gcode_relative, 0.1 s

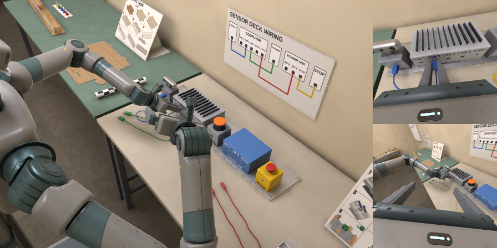R 483 -190 434, 27 86 -44, 79 -46 -40, 128. L 770 199 63, 76 0 -66, 1 -100 0, 16. Base. Camera 83 -841 1100, 43 60 -68, 81 -59 -1

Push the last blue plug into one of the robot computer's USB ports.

T2 G91 G1 X2.6 Y0.2 Z0.0 A0.1 B-0.1 C0.0 S0.4
